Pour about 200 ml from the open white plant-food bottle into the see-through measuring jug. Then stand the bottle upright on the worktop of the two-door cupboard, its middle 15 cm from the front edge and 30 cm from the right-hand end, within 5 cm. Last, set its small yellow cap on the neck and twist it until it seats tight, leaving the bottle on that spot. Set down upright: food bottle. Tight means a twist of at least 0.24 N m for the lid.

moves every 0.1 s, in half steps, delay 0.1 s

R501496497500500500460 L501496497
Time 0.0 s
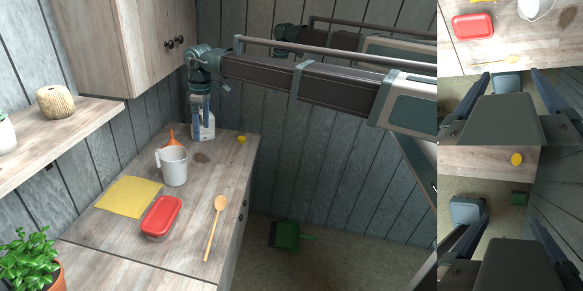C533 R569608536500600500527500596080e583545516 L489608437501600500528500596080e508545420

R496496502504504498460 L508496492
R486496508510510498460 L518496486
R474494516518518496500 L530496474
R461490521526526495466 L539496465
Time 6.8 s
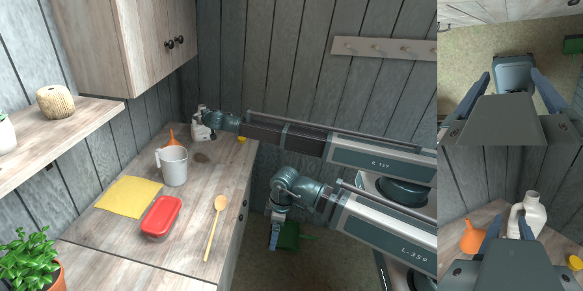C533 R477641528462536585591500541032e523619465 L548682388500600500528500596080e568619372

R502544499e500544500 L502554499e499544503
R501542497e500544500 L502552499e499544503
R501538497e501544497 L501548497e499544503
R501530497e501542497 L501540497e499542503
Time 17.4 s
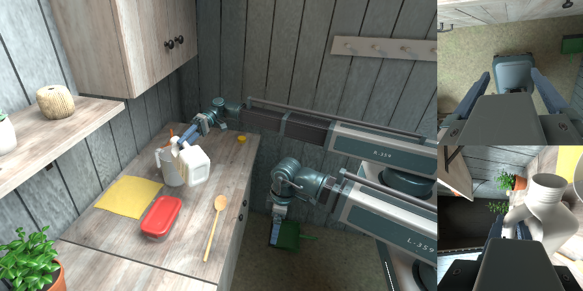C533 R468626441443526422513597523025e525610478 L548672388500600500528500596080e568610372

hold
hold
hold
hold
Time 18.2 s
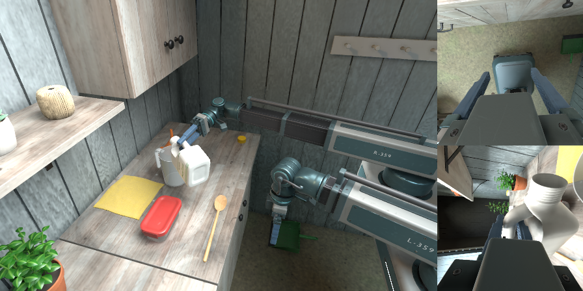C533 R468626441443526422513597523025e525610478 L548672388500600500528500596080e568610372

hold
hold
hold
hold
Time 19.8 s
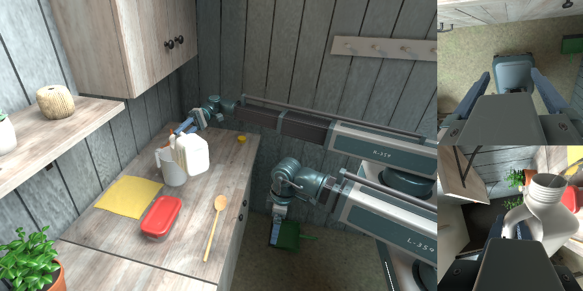C533 R465619445447514416528596499025e520610485 L548672388500600500528500596080e568610372

hold
hold
hold
hold
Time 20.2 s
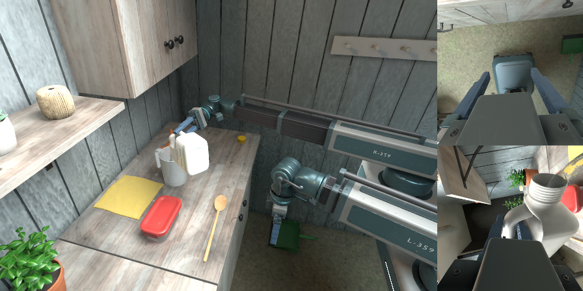C533 R465619445447514416528596498025e520610485 L548672388500600500528500596080e568610372

hold
hold
hold
hold
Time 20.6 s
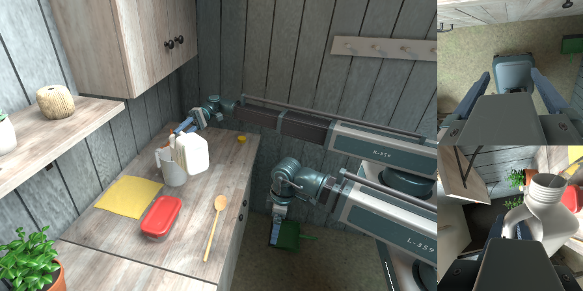C533 R465619445447514416528596498025e520610485 L548672388500600500528500596080e568610372

hold
hold
hold
hold
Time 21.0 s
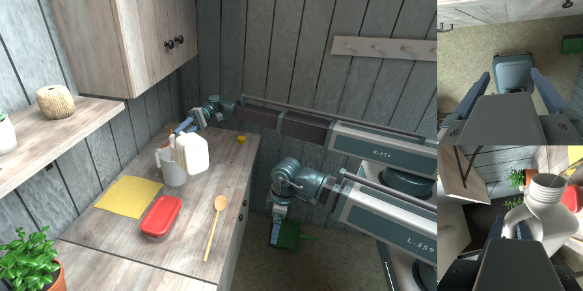C533 R465619445447514416528596498025e520610485 L548672388500600500528500596080e568610372

hold
hold
hold
hold
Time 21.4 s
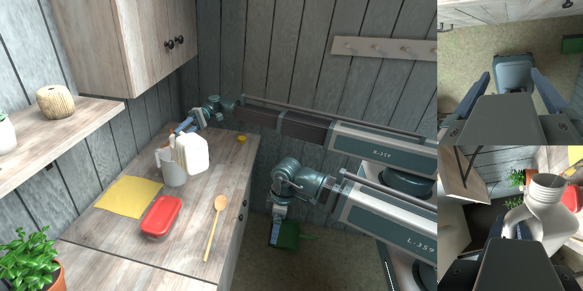C533 R465619445447514416528596498025e520610485 L548672388500600500528500596080e568610372

hold
hold
hold
hold
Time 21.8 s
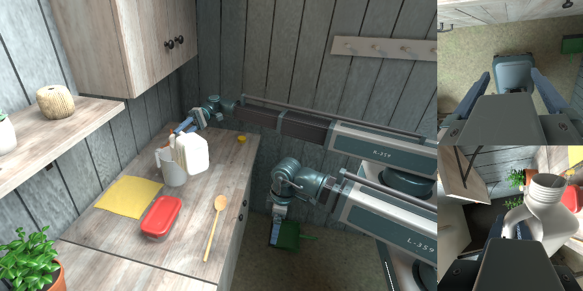C533 R465619445447514416528596498025e520610485 L548672388500600500528500596080e568610372

hold
hold
hold
hold
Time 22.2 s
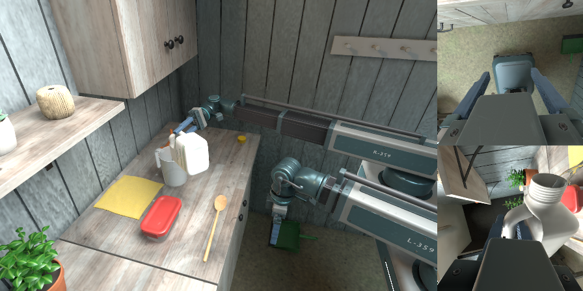C533 R465619445447514416528596498025e520610485 L548672388500600500528500596080e568610372

hold
R502492499497500499500
R502492499495500498500
R501490502
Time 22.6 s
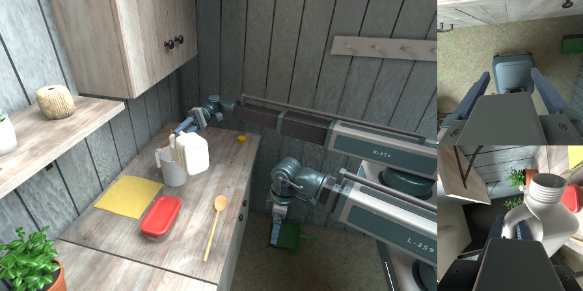C533 R465619445447514416529596498025e520610485 L548672388500600500528500596080e568610372

R501490502495500498500
hold
hold
hold
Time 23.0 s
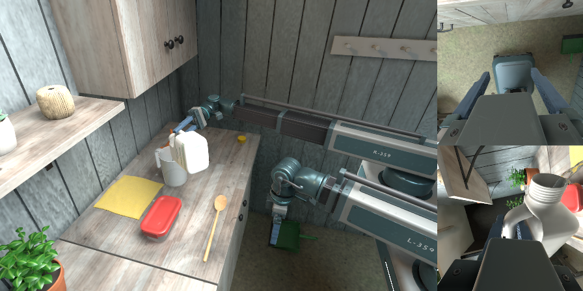C533 R465618445447513416530595496025e519610486 L548672388500600500528500596080e568610372

hold
hold
R504494498
hold
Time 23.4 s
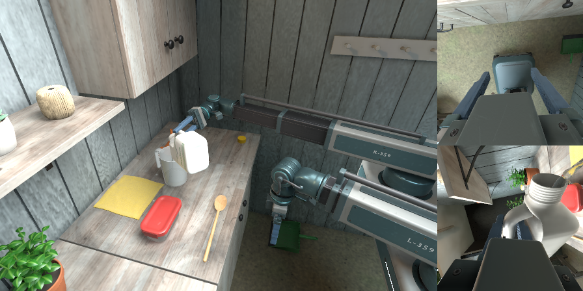C533 R465618445447513416530595496025e519610486 L548672388500600500528500596080e568610372

R504496498
hold
hold
hold
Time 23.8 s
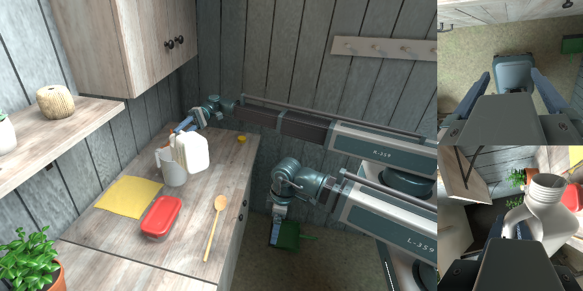C533 R465618445447513416530595496025e519610486 L548672388500600500528500596080e568610372

hold
hold
hold
hold
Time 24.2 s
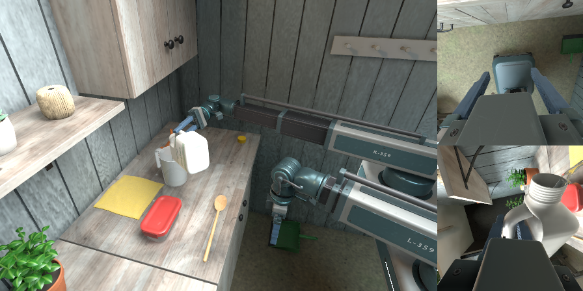C533 R465618445447513416530595496025e519610486 L548672388500600500528500596080e568610372

hold
hold
hold
hold
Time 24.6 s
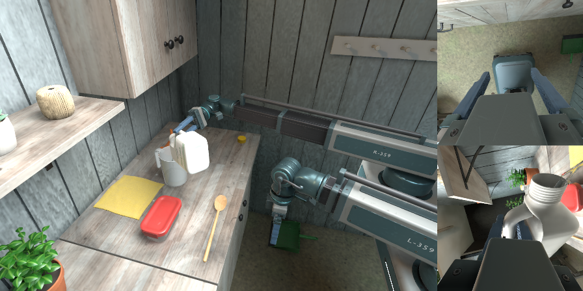C533 R465618445447513416530595496025e519610486 L548672388500600500528500596080e568610372

hold
hold
R503496497500500500500
R507504490509500505500
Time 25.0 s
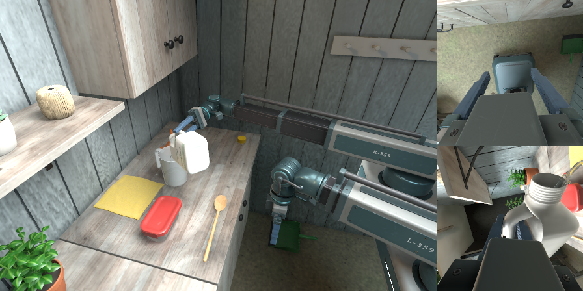C533 R465618445447513416530595496025e519610486 L548672388500600500528500596080e568610372

R511514484518500512500
R512520482524500516500
R514524483527500517500
R522524486527500517500
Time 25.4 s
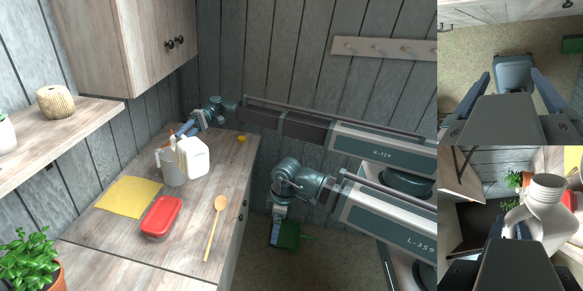C533 R466622443446519418522597508025e522610483 L548672388500600500528500596080e568610372

R535522491528500518500
R557522501528500518500
R577522510530498518500
R582518517528498518500
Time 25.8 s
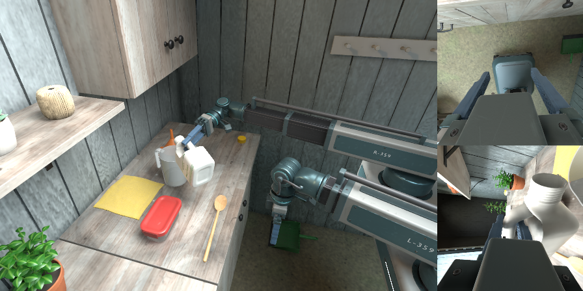C533 R474628442442529424508595530025e531610478 L548672388500600500528500596080e568610372

R579516520528500518500
R571516523527500517500
R567514528528500518500
R560512533528500518500
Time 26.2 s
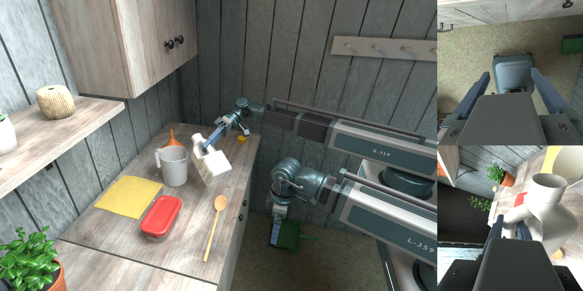C533 R490633447438537431495586550025e550610476 L548672388500600500528500596080e568610372

R555510535530500518500
R547508538528498518500
R544506542528498518500
R539504549530500518500
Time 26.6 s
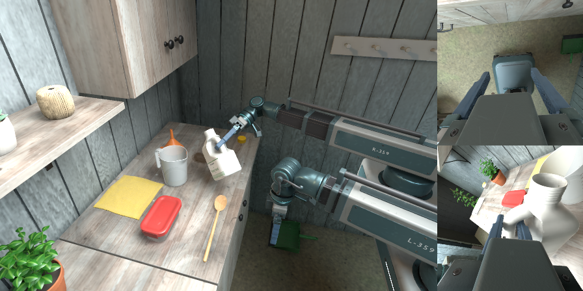C533 R502636454432542439484572568025e563610477 L548672388500600500528500596080e568610372

R532502549530500518500
R527500552530500518500
R523498558530500518500
R516494561530500519500
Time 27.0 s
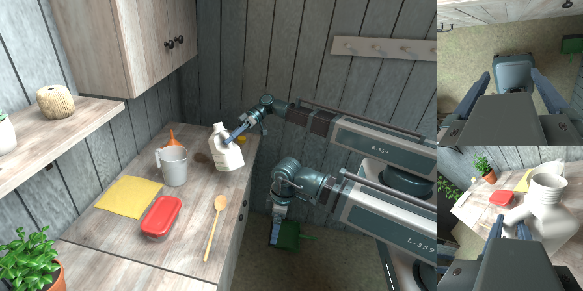C533 R508638466426544449475552582025e573610481 L548672388500600500528500596080e568610372

R509492566530500519500
R504490568530500518500
R500488570528500518500
R496488565527500517500
